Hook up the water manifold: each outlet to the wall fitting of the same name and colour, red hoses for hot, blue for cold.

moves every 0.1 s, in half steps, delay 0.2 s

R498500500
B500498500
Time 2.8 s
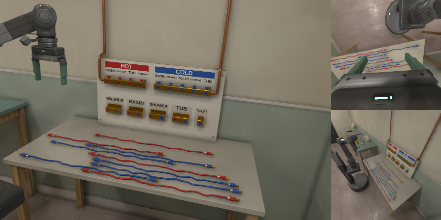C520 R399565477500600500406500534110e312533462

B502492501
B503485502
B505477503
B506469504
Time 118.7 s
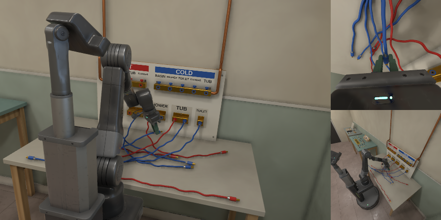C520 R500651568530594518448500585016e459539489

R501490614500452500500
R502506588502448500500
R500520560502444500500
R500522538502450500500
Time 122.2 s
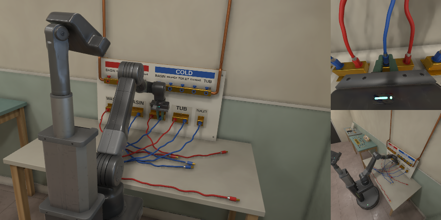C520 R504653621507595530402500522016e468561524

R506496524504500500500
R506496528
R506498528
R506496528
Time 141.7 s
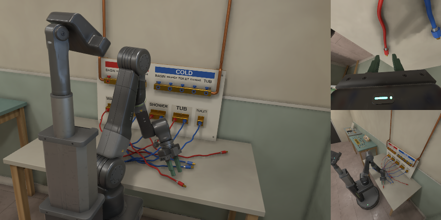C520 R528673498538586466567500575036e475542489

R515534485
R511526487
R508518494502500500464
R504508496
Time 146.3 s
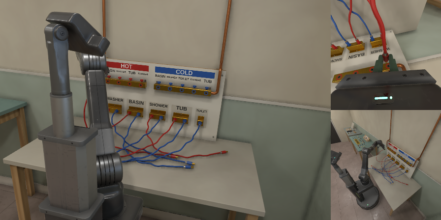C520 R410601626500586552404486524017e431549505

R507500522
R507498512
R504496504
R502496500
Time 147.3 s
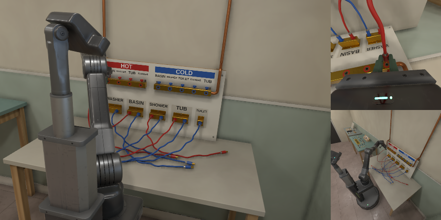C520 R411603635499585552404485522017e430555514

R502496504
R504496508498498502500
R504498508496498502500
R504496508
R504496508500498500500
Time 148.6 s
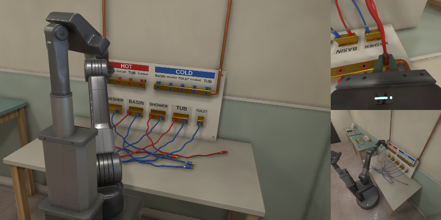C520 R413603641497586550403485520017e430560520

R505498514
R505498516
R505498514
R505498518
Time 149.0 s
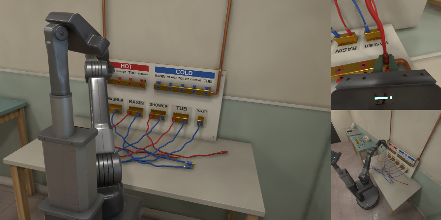C520 R413603642497587549403485520017e429562523

R505498522506500500500
R508498524
R508500528
R508500532
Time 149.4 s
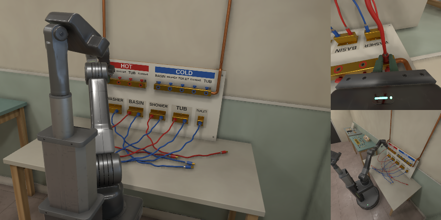C520 R413602643497588548403486520017e429564525

R508500536
R508498534
R502502504500500500500
hold
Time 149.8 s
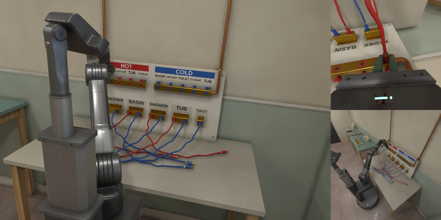C520 R414603644497588548403486520017e429567527

hold
hold
hold
hold
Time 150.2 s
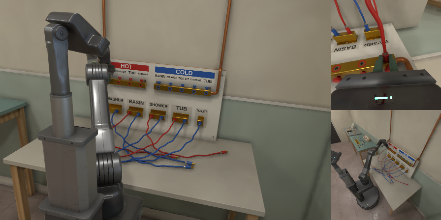C520 R414603644497588547403486520017e429566527

hold
R502502502
R502502500
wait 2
R502500496498500500520
R502496494
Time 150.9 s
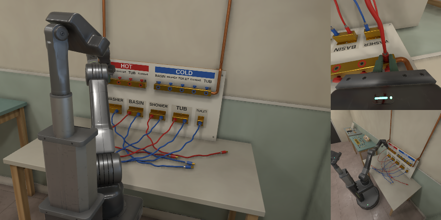C520 R414603644497588548403486520017e429566526

R501496492
R501492492
R501482488500498500500
R499472482500492500500
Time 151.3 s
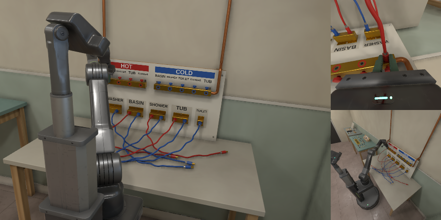C520 R414603644498588547403486520027e429566526

R496456466500484500500
R493446446502474500500
R489454417502460500500
R487474391500448498500
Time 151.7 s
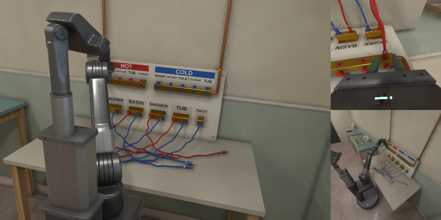C520 R413597641495588547402487514037e430562523

R486494377500442498500
R484508375502440498500
R484518375502438496500
R484528375502438496500
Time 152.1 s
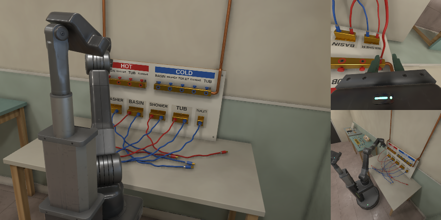C520 R410591619479588543403488478037e437546502

R484536375500438498500
R484544375500438498500
R484554379502440498500
R485562383502442498500
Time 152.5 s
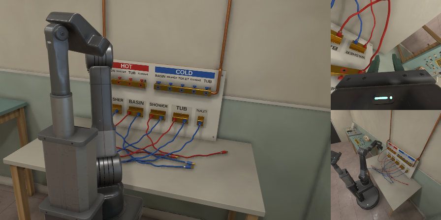C520 R406597592464588531423491437037e443537482

R485570387502442500500
R485576391502442500500
R485580395502444500500
R483582395502442500500
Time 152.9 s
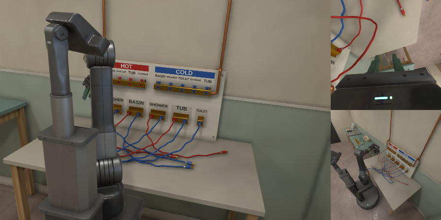C520 R402611566454588515458493410037e447534469

R485584397502440500500
R486586401502440500500
R488586407504440502500
R488586411502438502500
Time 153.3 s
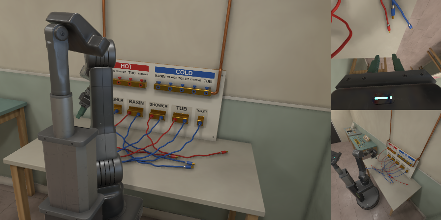C520 R399629543452587496500495400037e448534466

R489584417502440502500
R487580425502444502500
R490568437502454502500
R493554450500464502500
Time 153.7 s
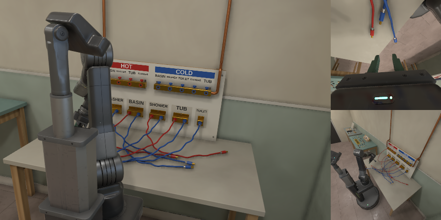C520 R396648524457587477544498410037e443535471

R493544460500474502500
R492540468500484502500
R490538475500490500500
R489538479502494500500
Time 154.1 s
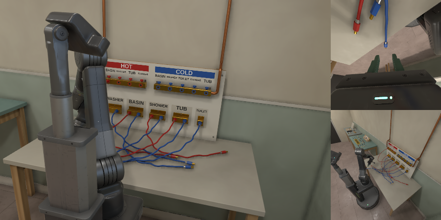C520 R394661512464587466568499427037e436537478

R489532485
R491522489500498500500
R496512494
hold
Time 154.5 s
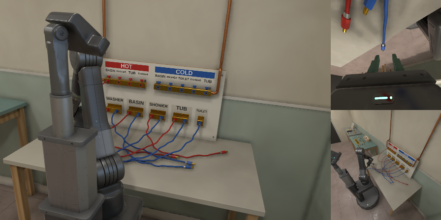C520 R391669508466587464572500431037e431539482

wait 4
R502500500
hold
hold
hold
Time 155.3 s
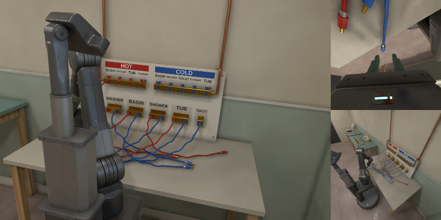C520 R390671507466587464572500431037e430540483

R500506498502504498500
R496512498506508496500
R492524497509514491500
R488536495511518489500
R484546493511518489500
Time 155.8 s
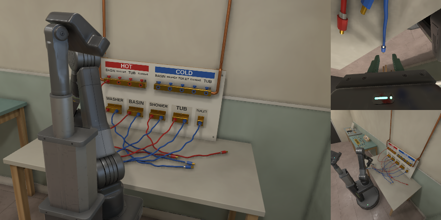C520 R390673507467588467570500429037e429540483

R481548491509516491500
R486538493506510494500
R494524494502502498464
R500512496500500500500
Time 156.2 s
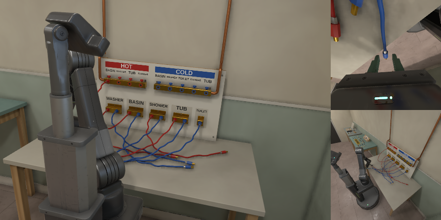C520 R386682506470593478561500420037e422542483

R500510498
hold
hold
hold
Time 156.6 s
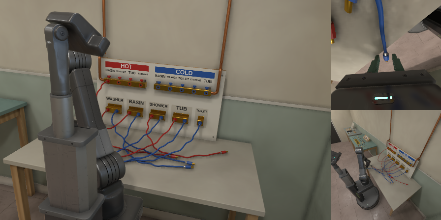C520 R385684505470593480559501420036e419543484

hold
R504508494
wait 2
R506492496496502500500
R508472499494506504500
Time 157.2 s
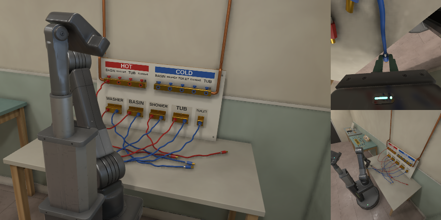C520 R385685506470593480559502419016e419544484

R512444507493512510500
R523424511491516513500
R541412519491524515500
R562406530491532513500
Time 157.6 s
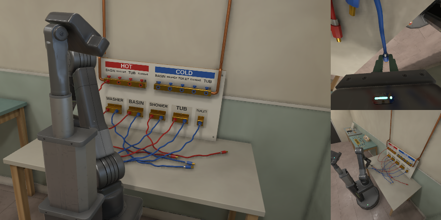C520 R387676506464591478554501416016e425541481

R581412539494536506500
R591424544498536502500
R597430546500538500500
R597432548500538498500
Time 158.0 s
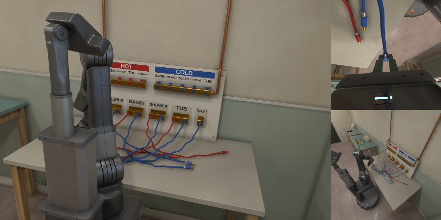C520 R401657513453587484532500405016e444534468

R599432548500538498500
R599434550500540498500
R599434550502540498500
R599436552502540498500
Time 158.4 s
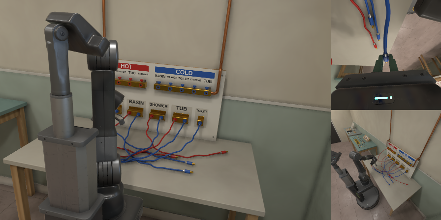C520 R423642524450586498503499400016e454533453

R602436554500540498500
R604438554500542500500
R604442554500542500500
R606444555500542498500
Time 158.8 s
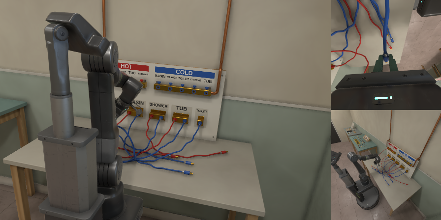C520 R445628535452587513472500404016e454533447

R606446557500544498500
R608448555500544498500
R610450555500544498500
R610452557500546500500
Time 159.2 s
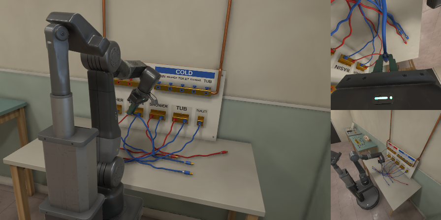C520 R468615547459587528442499418016e453533450

R610456559502546500500
R612458559502546498500
R612460559500546498500
R612464559500548498500
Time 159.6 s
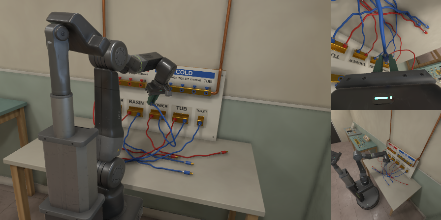C520 R493605559471587540418499442016e457533459

R614468559502548500500
R614470559502548500500
R614472561500548498500
R610478565500548498500
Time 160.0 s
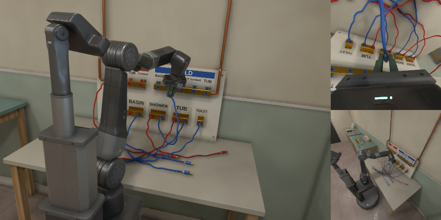C520 R518597572486587548403499475016e465535471

R599502570502544498500
R583526573502538498500
R556538567500528498500
R534538556500520498500
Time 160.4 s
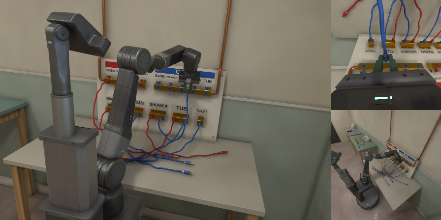C520 R541596586504587549400499509016e475540486

R517526547
R511512541502504500500
R506504532
R503500522
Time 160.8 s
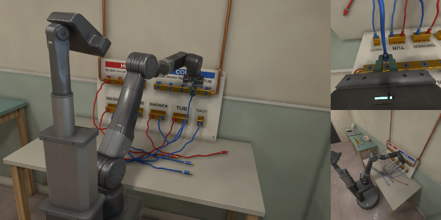C520 R549602599510587548402500521016e482547499

R501496512500500498500
R498498506
R498498502
hold
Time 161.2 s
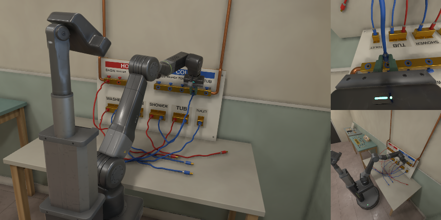C520 R550603603511587548402500522016e484550503

hold
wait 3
R494498498
hold
hold
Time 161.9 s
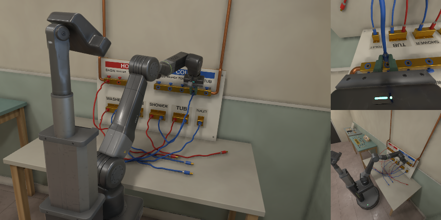C520 R550603604511587549402500522016e484550504

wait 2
R498496500
R498494504498500500500
R499494508
R499496510
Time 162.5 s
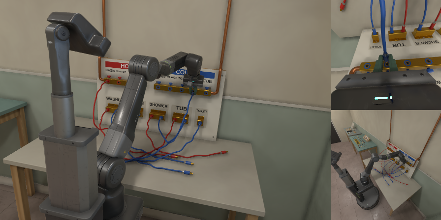C520 R549603604511587548402500522016e483550504

R499496508498500500500
R501496508
R501498508
R501498508
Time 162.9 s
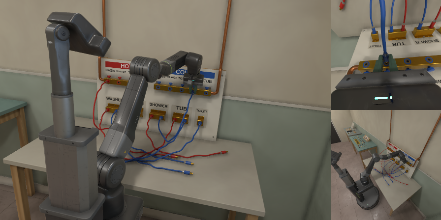C520 R550602606510588547402500522016e484552506

R501498508
R501498510
R501496510
R501498510
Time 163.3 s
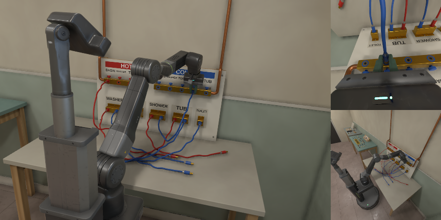C520 R550602608510588547402500522016e485554509

R501498512
R501498514504500498500
R501498514
R501498514
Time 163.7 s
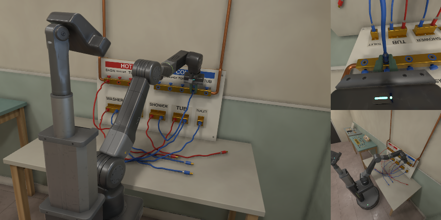C520 R551602610510588546402500522016e486556511

R503498518
R504498524
R504500528
R504500530508500497500
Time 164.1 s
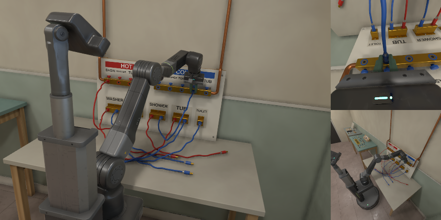C520 R551602611510589545402500522016e487557512

R506500532
R506498532
R506498532
R506498536
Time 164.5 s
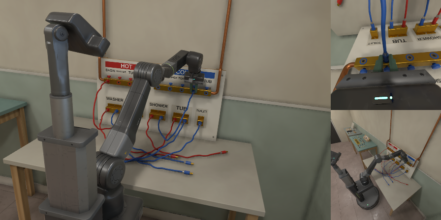C520 R551602612510589545402500522016e488559514

R500504504500500500500
hold
hold
hold
